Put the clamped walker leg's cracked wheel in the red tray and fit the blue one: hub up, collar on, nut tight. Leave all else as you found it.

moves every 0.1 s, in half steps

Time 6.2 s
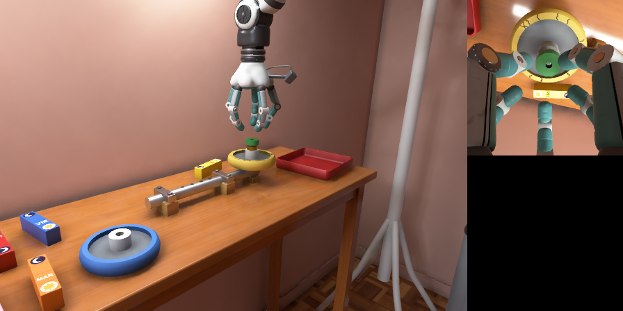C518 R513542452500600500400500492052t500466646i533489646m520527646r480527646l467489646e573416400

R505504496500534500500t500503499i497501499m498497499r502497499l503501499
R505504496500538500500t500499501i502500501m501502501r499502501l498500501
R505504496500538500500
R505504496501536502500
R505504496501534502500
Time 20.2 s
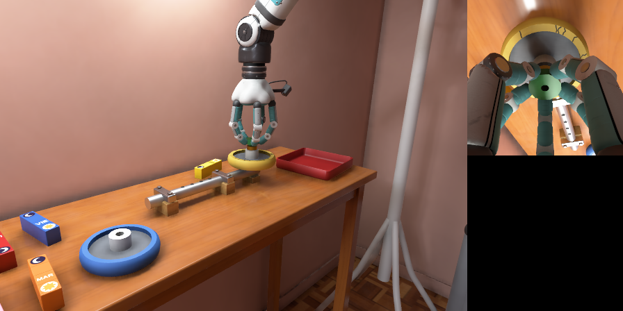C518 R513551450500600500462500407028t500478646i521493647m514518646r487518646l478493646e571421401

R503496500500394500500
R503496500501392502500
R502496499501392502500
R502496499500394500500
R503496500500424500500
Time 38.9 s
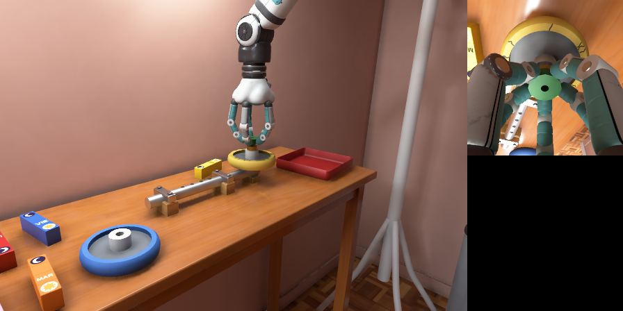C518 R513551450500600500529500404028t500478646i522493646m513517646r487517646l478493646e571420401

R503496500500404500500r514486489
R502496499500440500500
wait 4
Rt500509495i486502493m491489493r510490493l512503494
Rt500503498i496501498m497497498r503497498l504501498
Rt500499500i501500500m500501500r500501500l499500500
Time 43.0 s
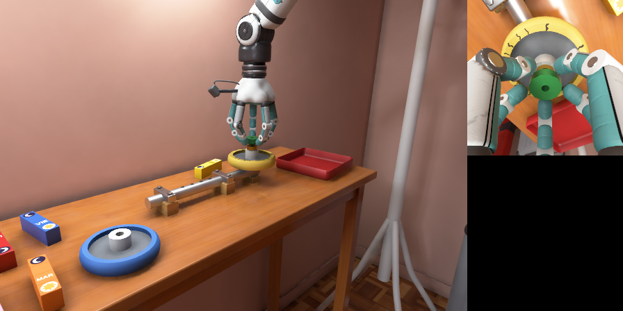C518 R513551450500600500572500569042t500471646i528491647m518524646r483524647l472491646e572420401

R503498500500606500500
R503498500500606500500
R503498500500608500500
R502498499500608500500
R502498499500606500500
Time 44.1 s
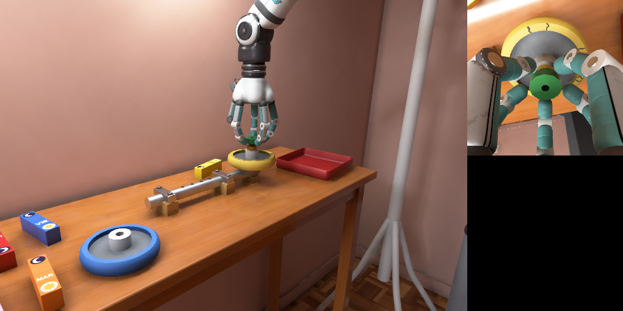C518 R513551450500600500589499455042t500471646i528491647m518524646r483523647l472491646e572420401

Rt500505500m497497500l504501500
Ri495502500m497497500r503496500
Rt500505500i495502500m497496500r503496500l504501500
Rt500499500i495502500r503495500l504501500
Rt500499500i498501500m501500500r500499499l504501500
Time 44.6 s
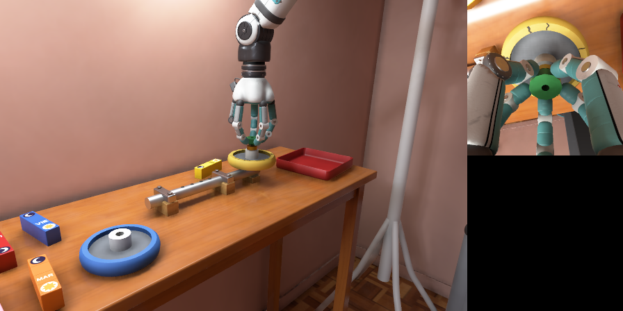C518 R513551450500600500589499455033t500475647i522493647m514520647r486519648l477493646e572420401

Ri500500499r500500499l504501501
Rt500506498i493502497m496494497r505493496l505502498
Rt500511496i486505493m491488494r510487493l512504494
Rt500513495i482506491m489485492r512484491l515505491
R503498500501468502500t500510495i485505492m491488493r510486492l512504492
R503496500501426502500i485505492l512504493
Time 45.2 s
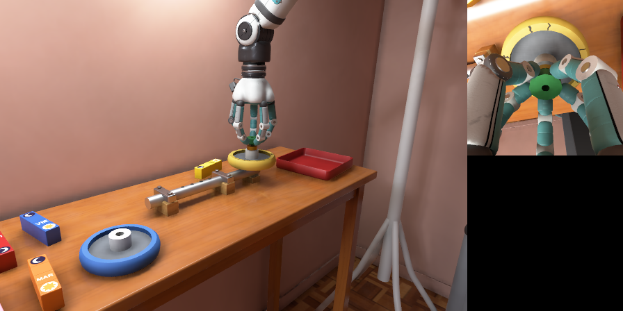C518 R513551450500600500593500463029t500477647i521493647m513519646r487518647l480493646e572420401

R503496500500400500500t500510495i484505492m492487493l512505493
R503494500500394500500i483505491m492486492r511486491l513506492
R502494499500394500500t500513494i481505490m491484491r513484489l516507491
R502494499500394500500t500514493i480506489m490483490r514483488l517508490
R503494500500392500500
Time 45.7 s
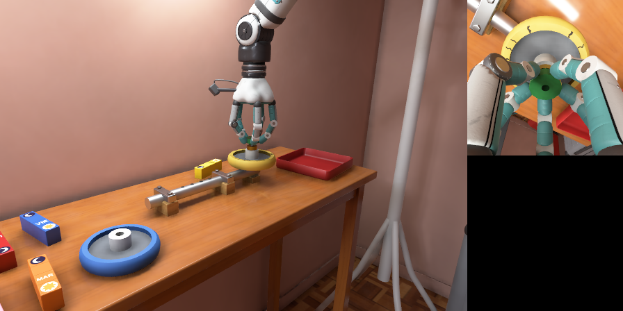C518 R513551450500600500584499554029t500477646i521493646m513519646r487518647l480493646e572420401

R503492500498392501500
R503492500498392501500
R503492500500392500500
R502492499500394500500
R502492499500394500500
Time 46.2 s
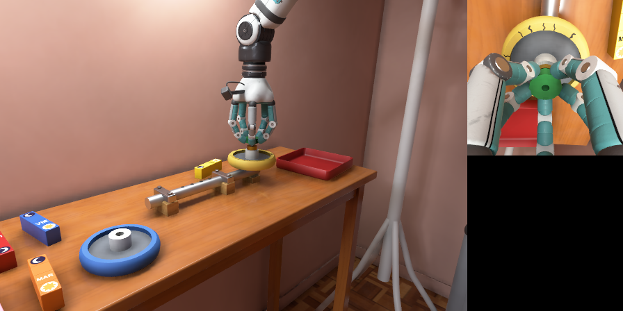C518 R513551450500600500501500600029t500477646i521494646m513519646r487518647l479493646e572420401

R502492499500392500500i479505489m491482490r513482488l516508491
R502492499500392500500
R502492499499392498500
R502492499499392498500
R502492499500394500500
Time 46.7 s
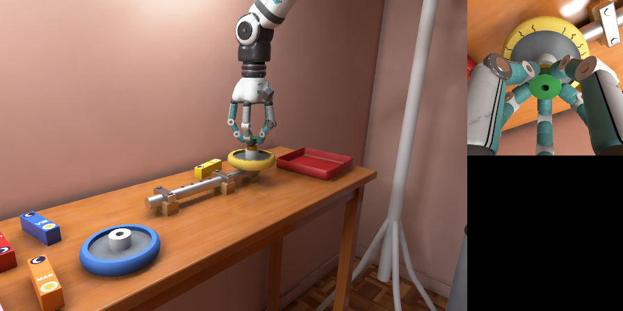C518 R513550450501600500416501555029t500477646i521493647m513519646r487518647l479493646e572420401

R502492499500394500500
R502492499500392500500
R502492499500392500500
R502492499500394500500
R502492499500394500500
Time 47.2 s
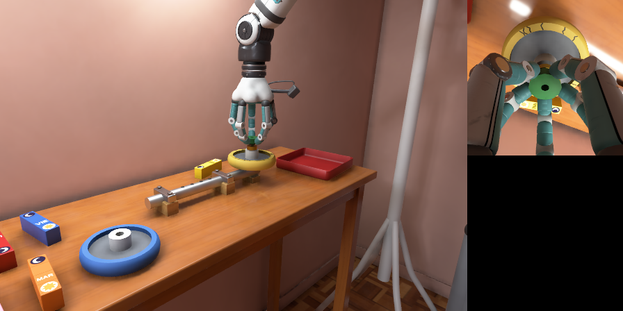C518 R513550450500600500405500470029t500477646i521493647m513519646r487517647l479493646e572420401

R502492499500392500500
R503492500500392500500
R503492500500392500500i479505488m492482490l515509491
R504498499500392500500
R504500499500394500500
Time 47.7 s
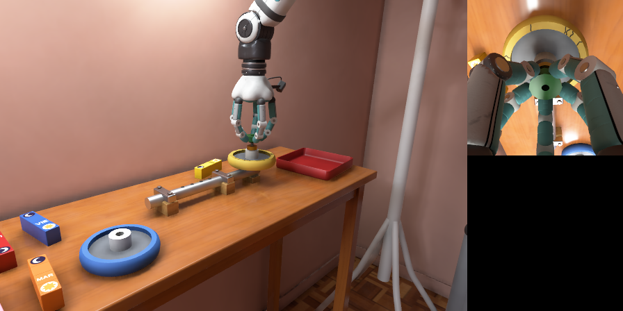C518 R513549450500600500483500401029t500477646i521492647m514518646r488518647l479494646e572419401

R504500499500394500500
R503498500500392500500i479507488m490483490l515506492
R502498499500410500500
R502498499500450500500
hold
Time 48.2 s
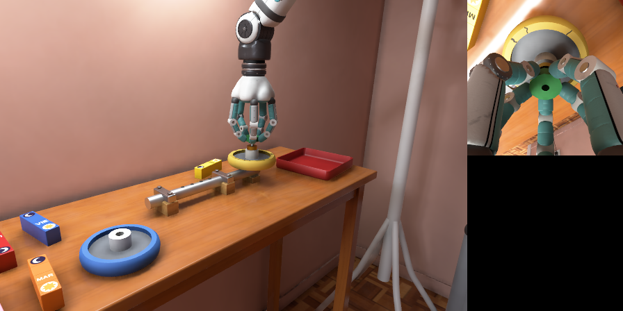C518 R513550450500600500560500420029t500477646i521492647m514518646r488518647l479493646e572419400

hold
R504478499i479507488r511481488
R507458496500502500500
R518458490500506500500
R533472480500510500500
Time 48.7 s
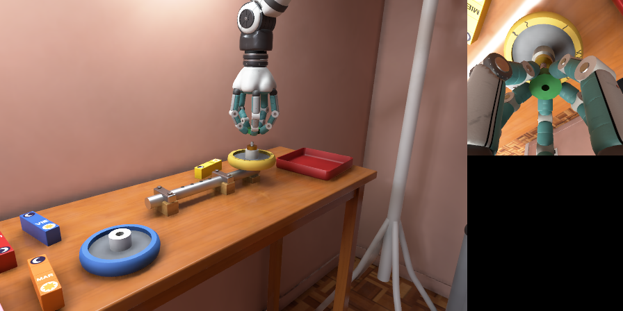C518 R514544449500600501559500419029t500477646i521492647m514518646r487518647l479493646e573414399

R551486468500516500500
R567494455500522500500
R581498447497526500500
R584502444498528501500
R577514449500526500500
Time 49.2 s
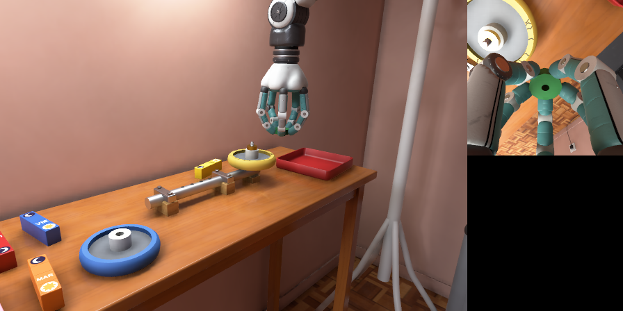C518 R532542437500600500541500409029t500477646i521492647m514518646r487518647l479493646e580400395

R565530457499522498500i479508487m490483489r511481488l514505492
R549552468499516498500
R535570479500510500500
R520586489
R507592496500502500500
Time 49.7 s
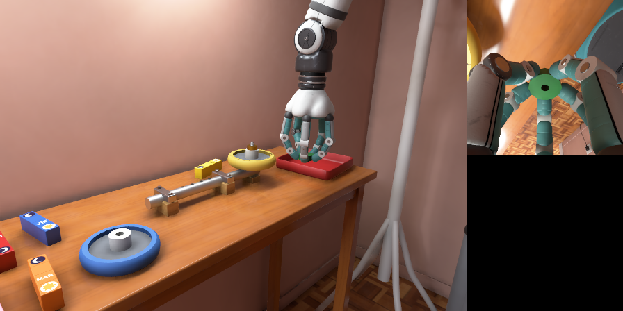C518 R544558430500600500529500404029t500477646i521493647m513518646r486517647l479492646e579405398

R502584499
R502568499l514507493
R502548499
R503530500
R503514500
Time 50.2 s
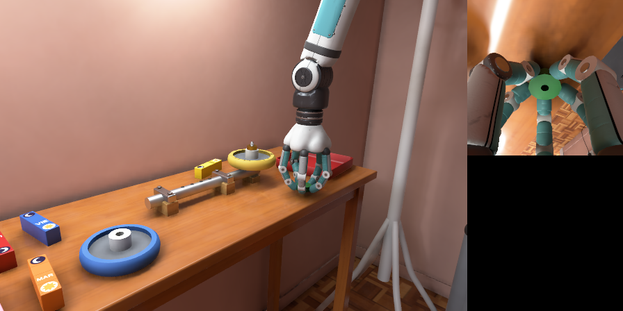C518 R544575430500600500528500404029t500477646i521493646m513518646r486517647l479492646e574419403

hold
hold
hold
Rt500508497i489503495m496491496r507490495l507504497
Rt500501500i499500500m500499500r500499500l501500500
Rt500499500i501500500m500501500r500501500l499500500
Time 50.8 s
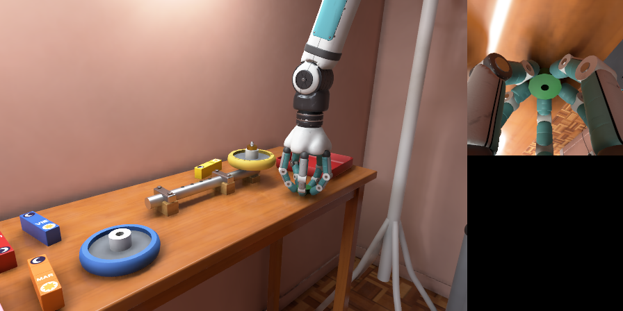C518 R544576430500600500528500404030t500476647i521493647m513519646r486518647l479492647e574419403

Rr500500499
Rt500499499i500500499m500500499r500500499l499500499
Ri500500499m501500499r499500499
Rt500495500i504498500m503503500r497504500l495499500
Rt500495500i507498500m505505500r496506500l494499500
Ri506498500m503504500r497505500
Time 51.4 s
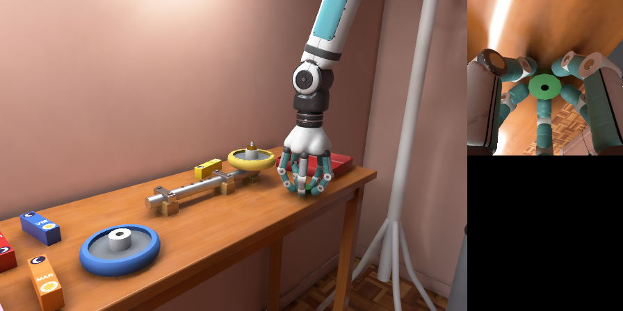C518 R544576430500600500528500404040t500471647i526491647m516523646r483522647l474491647e574419403

Rt500499500i503499500m502502500r499503500
R500486500l499500500
R500462500
R503436500
R503414500
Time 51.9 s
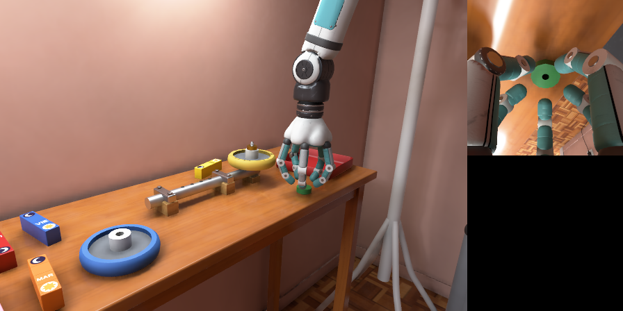C518 R544568430500600500528500404044t500470647i529490647m518525646r482524647l471490647e576413401

R500402503500502500500
R492400506500506500500
R482414512500512500500
R468434521499520498500
R459456529499526498500
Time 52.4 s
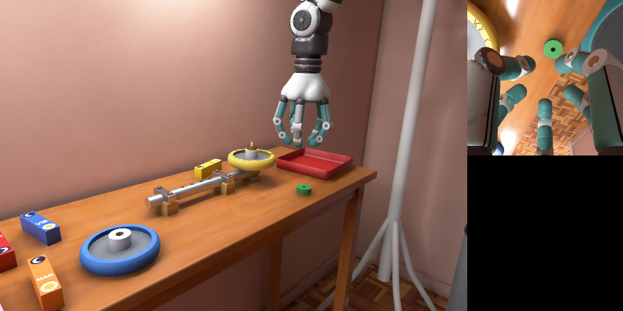C518 R541547432500600501522501402044t500470647i529490647m518525646r482524647l471490647e582398395

R453476534500532500500
R448488538500534500500
R446494539500536500500
R446498539500536500500
R446498539500536503500
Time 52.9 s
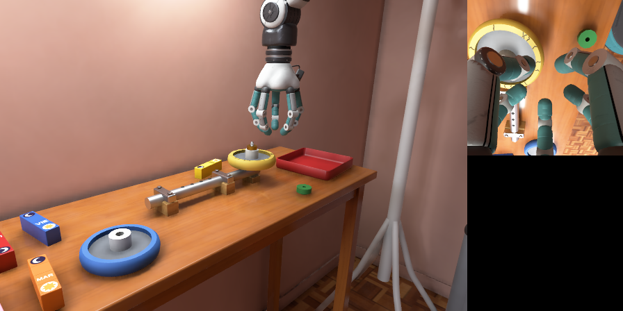C518 R525542442501600500488500401044t500470647i529490647m518525646r482524647l471490647e577405397

R450500536500532503500
R457506530500528500500
R469520523500522500500
R479538515501516502500
R488550510501510502500
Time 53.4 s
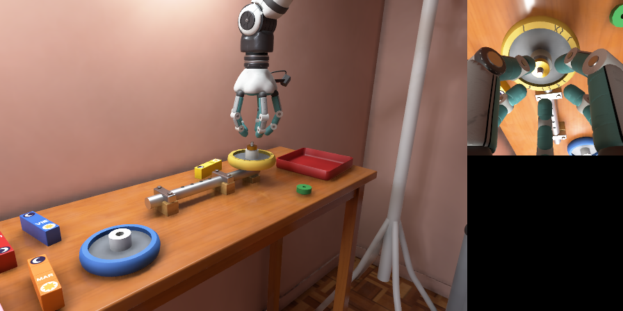C518 R514547450500600500465500406044t500470647i529490647m518525646r482524647l471490647e573417400

R495550504
R501536502
R504516499
hold
hold
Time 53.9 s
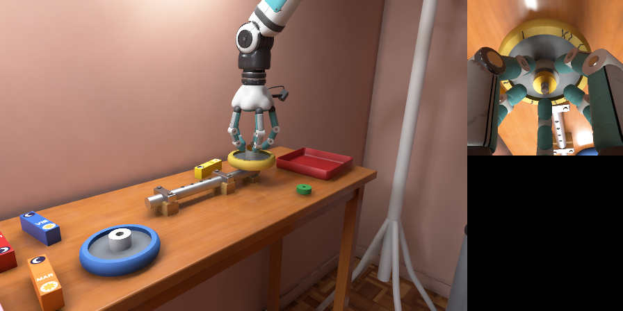C518 R513555450500600500463500407044t500470647i529490647m518525646r482524647l471490647e571423401

hold
Rt500504500i497501500m499498501r502497500l503501500
Rt500505500i495502500m498497501r503496500l504502500
Rt500505500m497496500r503496500l505502500
Rt500505500i495502500m497495500r503496500l505502500
Rt500505500i495502500m497495500r503496500l505501500
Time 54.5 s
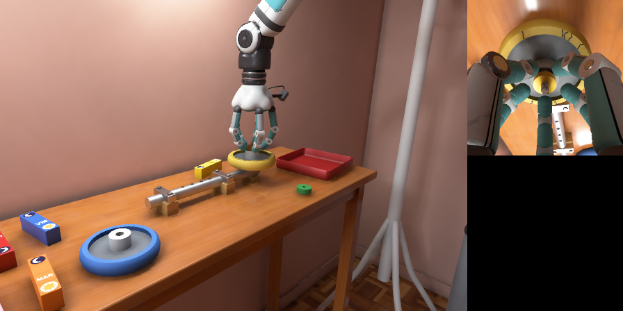C518 R513555450500600500463500407034t500476647i524492647m515521647r485520647l476492647e571423401

Rt500505500i495502500m497496500r503496500l505502500
Rt500505500i495502500m496495500r503496500l505502500
Rt500505500i495502500m496495500r503496500l505502500
Rt500505500i494502500m496495500r503495500l505502500
Rt500502499i498500499m498498499r501498499l502500499
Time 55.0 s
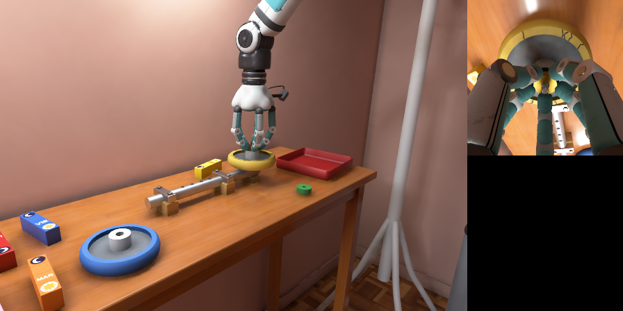C518 R513555450500600500463500407021t500482648i518494648m511515648r488516648l482494648e571423401

Rt500504497i493502496m496494496r504495496l507502496
Rt500506496i491503494m494492494r506493494l509502494
Rm495493495r506493495l509502495
Ri492502496r505494497l508502496
R503484500
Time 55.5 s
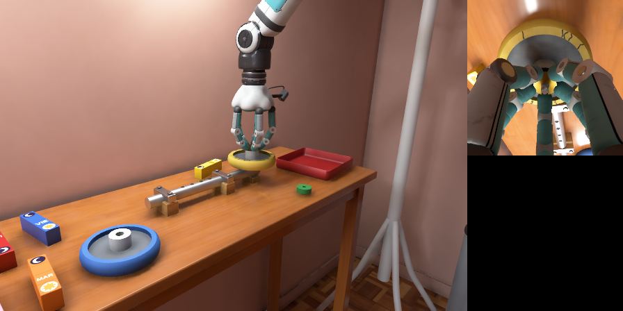C518 R513555450500600500463500407020t500482647i518495647m511514647r489515646l482495646e571423401

R503462500
R503446495
R506442485500498500500
R515454465500496500500
R524472444500492500500
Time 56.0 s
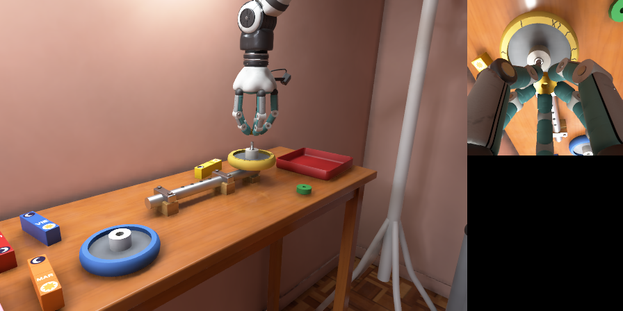C518 R514544448500600500464500407020t500482647i518495647m511514647r489515647l482495646e573412398

R530488423500490500500
R534496410500490500500
R536504405499490498500
R534516410499490498500
R528536427500490500500
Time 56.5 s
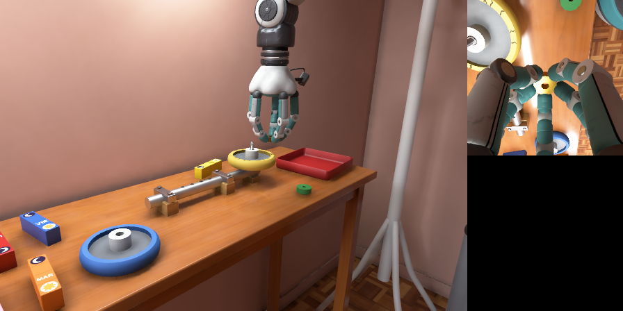C518 R523544424500600501473501404020t500482647i518494647m511514647r489515647l482495646e575400388

R521558447
R515580467497496500500
R509594485
R505594496
R503584500
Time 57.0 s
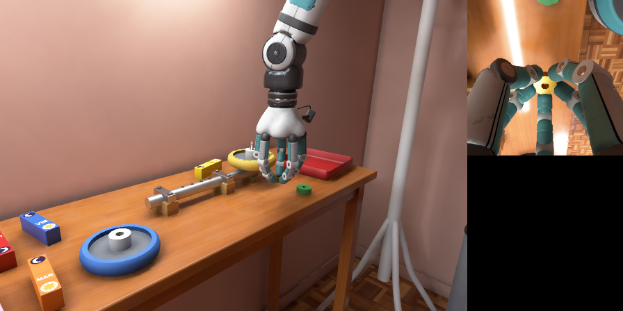C518 R526563416501600500477500403020t500482647i518494647m511514647r489515647l482495646e567413390

R503564500501500502500
R503544500
R503524500
hold
hold
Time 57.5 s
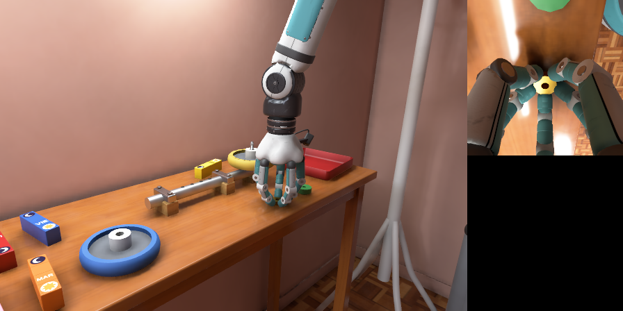C518 R526576416500600500477500403020t500482647i518494647m511514647r489515647l482495646e564422392

hold
Rt500504498i494501497m496496497r504495497l506501497
Rt500501499i498500499m499498499r501498499l502500499
Rt500499500i501500500m501500500r500501500l499500500
hold
Rt500499500i501500500m500501500r499501500l499500500
Rm500501500r499501500
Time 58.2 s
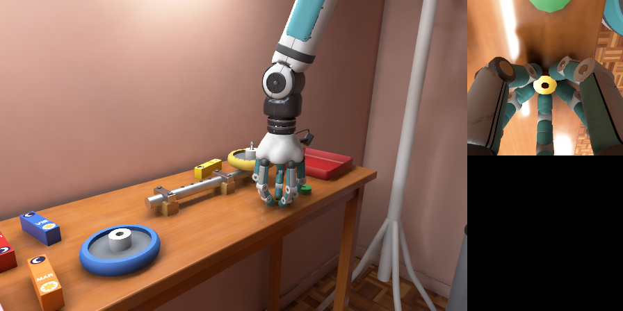C518 R526576416500600500477500403023t500481647i519494647m512515647r488516647l481494647e564422392

Rt500497500i503499500m502503500r498503500l497499500
Rt500494500i507498500m504506500r496506500l494498500
Rt500491500i509497500m505508500r495508500l491497500
Rt500492500i508497500m505507500r495507500l492497500
Rr497504500l495498500
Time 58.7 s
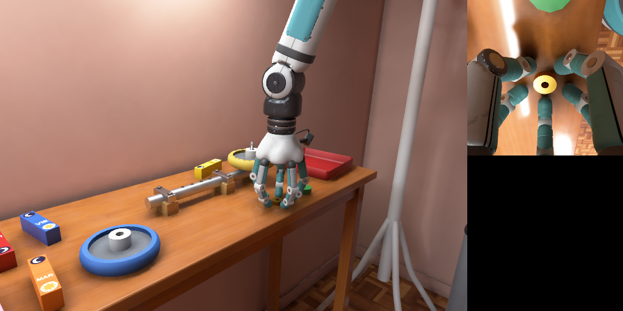C518 R526576416500600500477500403042t500471647i528491647m517523647r483524647l472491647e564422392

Ri502499500
R503494500t500499500
R503474500
R503448500
R501422502
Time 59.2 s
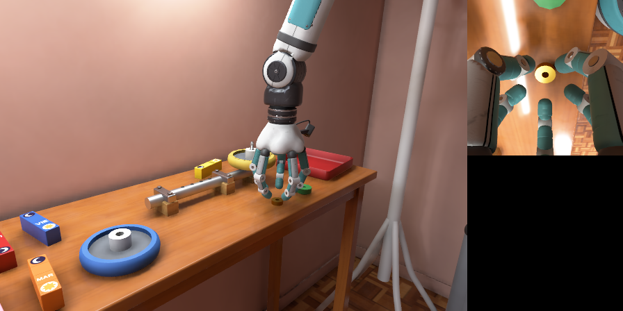C518 R526571416500600500477500403045t500469647i529490647m518525647r482525647l471491647e565417391

R503404500
R501396504
R497400513501502502500
R493418529505504506500
R485438548506506511500
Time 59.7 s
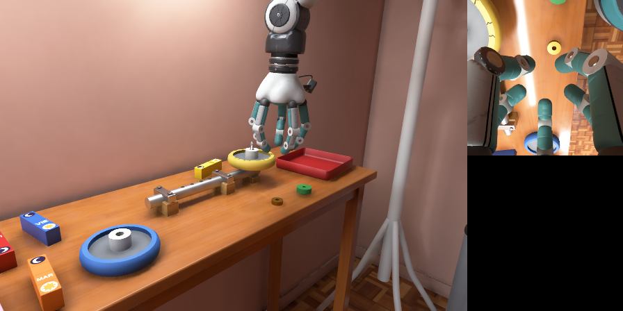C518 R525546419497600502475502403045t500469647i529490647m518525647r482525647l470491647e574399386

R480462571510510515500
R473480587514512520500
R471492594517512520500
R473498593515512519500
R477512576514510517500
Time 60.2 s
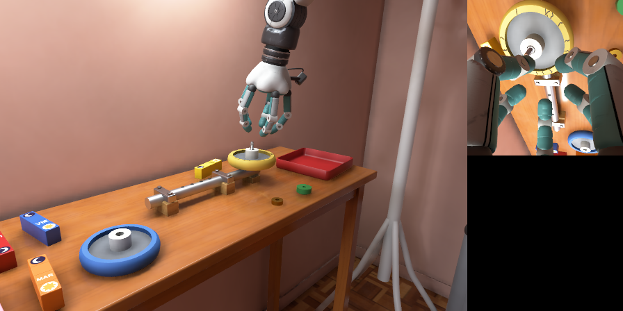C518 R516541444481597516464508407045t500469647i529490647m518525647r482525647l470491647e578400393

R485528557510508512500
R493550532506504508500
R497566515504502505500
R501564504
R503550500
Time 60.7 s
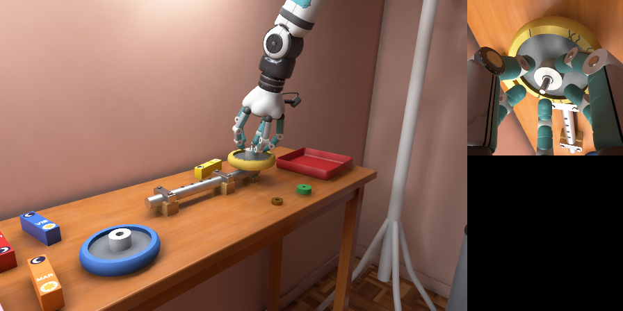C518 R513556450477595520461510409045t500469647i529490647m518525647r482525647l470491647e574412399

R502526499
R503508497
hold
hold
Rt500502500i498501500m498498500r501498500l502500500
Rt500506500i495502500m497496500r503496500l505501500
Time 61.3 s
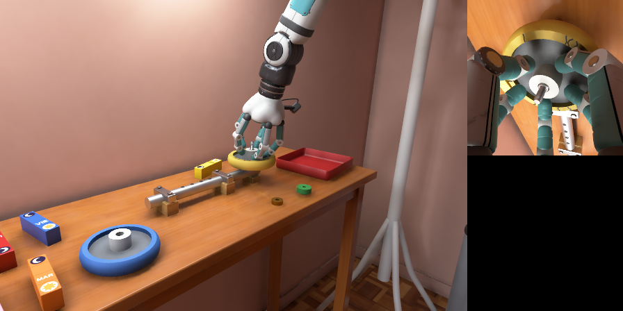C518 R514558450477595520461510409045t500470647i529490647m518525647r482525647l471491647e573415399

Ri495502500m497496500r503496500
Rt500506500i494502500m497495500r504496500l505502500
Rt500506500i494502500m497495500r504496500l505502500
Rt500506500i494502500m496495500r503495500l505502500
Rt500500499i499500500m496495500r503495500l503501500
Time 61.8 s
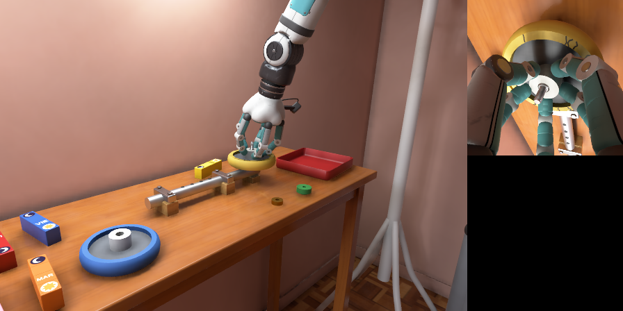C518 R514558450477595520461510409030t500478648i523493648m514519647r486519648l477493647e573415399

Rt500504498i493502497m496495497r504495497l506502497
Rt500511494i484505492m491488492r509488492l515504492
Rt500518491i476508486m487482486r514482486l523508486
Rt500519490i475508484m486481485r515481485l524508485
hold
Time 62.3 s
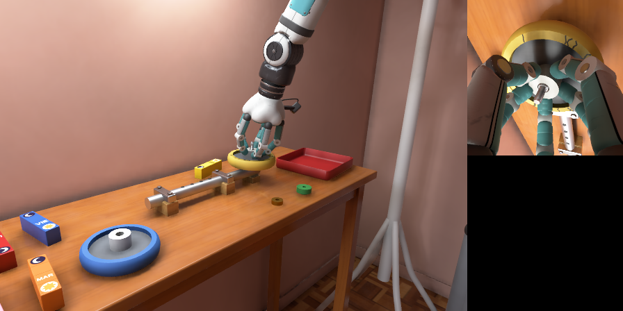C518 R514558450477595520461510409026t500479647i521493647m513517646r487517646l478493646e573415399

R501494502r514481486l523506486
R501472502m486482486
R503444500
R503418500
R504408502
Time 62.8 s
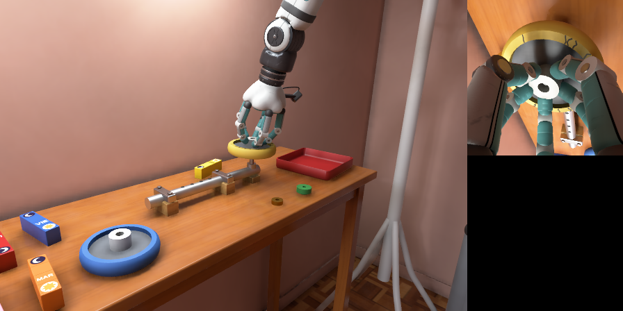C518 R514549450477595520461510409026t500479647i521494647m513517646r487517646l479494646e576408397

R514422507500502500500
R530446514500506500500
R553470526498512501500i475506485l523505487
R576488539498516501500
R592496546500518500500
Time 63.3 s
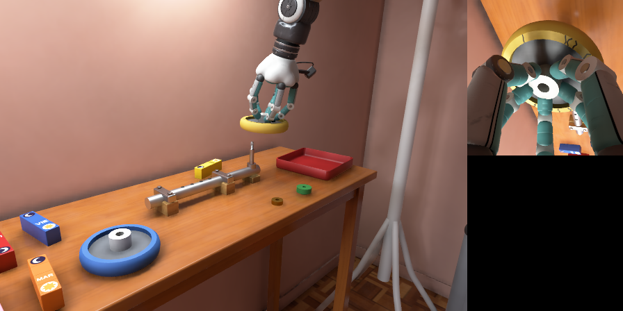C518 R524536455478595522454509412026t500479647i521493647m513517646r487517646l479494646e584398397

R600498550500520500500
R602496551500520500500
R602498551500520500500
R599502551502520499500
R593508547502520499500
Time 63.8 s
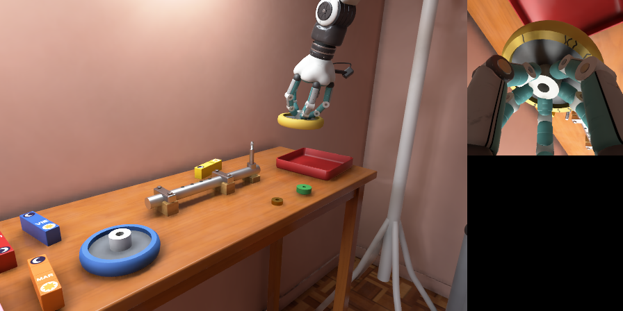C518 R550537470482595525438509422026t500479647i521493647m513516646r487517646l479494646e596395404

R576524536500516500500m486482487r515482486l523504487
R556544527500512500500
R534568516
R516582507502504499500
R506576501
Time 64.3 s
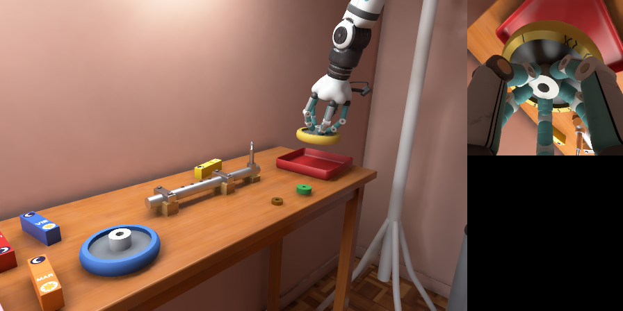C518 R563551476485595527431510428026t500479647i521493647m513516646r488517646l479493646e598404413

R502556499500500500500
R503528497
hold
hold
hold
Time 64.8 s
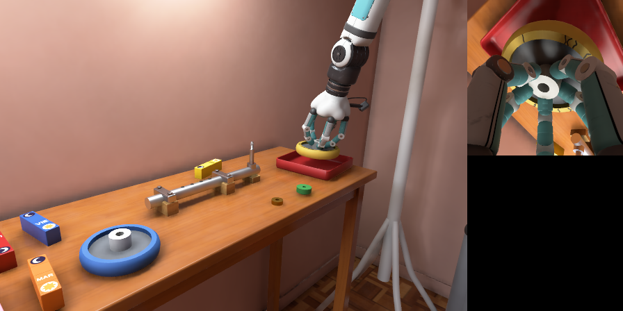C518 R563559476485595527431510428026t500479647i521493647m513516646r488517646l479493646e597410416

Ri475506485l523503487
hold
hold
R500496497
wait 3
R497510503
R495522507
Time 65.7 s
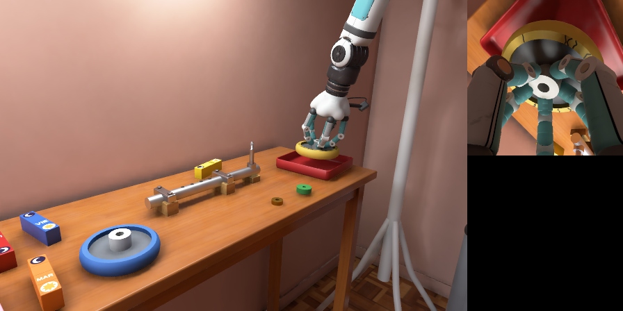C518 R563559476485595527431510428026t500479647i521493647m513516646r488517646l479493646e596411416

R497534505
R500538500
R503532497
R502522499
R502510499i474505484l523502487
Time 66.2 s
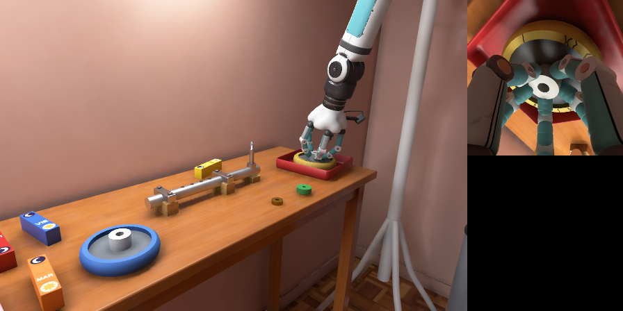C518 R562568477485595527431510428026t500479647i521493647m513516646r488517646l479493646e595419419

hold
R502498499
hold
Rt500514493i480504489m489486491r512486490l518502491
Rt500505498i493502497m496495497r504495497l506501497
Rt500499500i501500500m501500500r500501500l500499500
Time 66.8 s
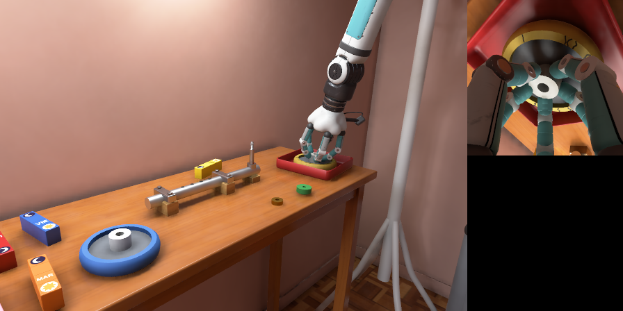C518 R562569477485595527431510428027t500478647i521493647m513517646r487518647l478493646e595419419

hold
Rt500499500m500500499r500500499l500499500
Ri500500499m500501499r500500499l500500499
Rt500498499i502499499m501502499r499502499l498499499
Rt500493499i506498500m504506500r496505500l493498500
Rt500492499i508497499m504506500r496506500l492497500
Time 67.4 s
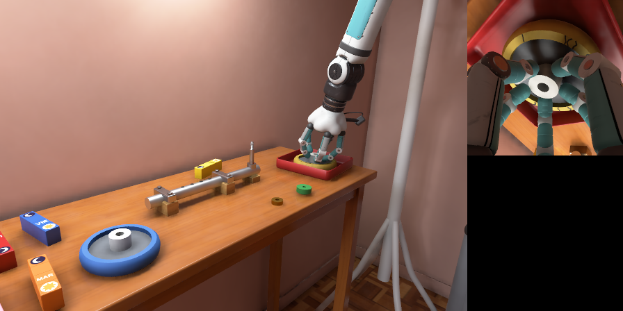C518 R562569477485595527431510428035t500474646i525492647m515520646r485521646l474492646e595419419

Rt500495500i505498500m503505501l495498501
Ri502500500l499500500
hold
R502494499
R502474499l501500500
